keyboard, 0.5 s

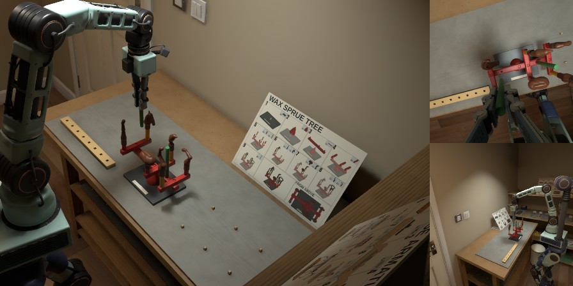R -170 853 1226, 1 100 0, 66 0 -75, 12. Base. Camera 1164, 5 63 77, 100 -8 0

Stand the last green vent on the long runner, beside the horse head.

> d1 f81 x12
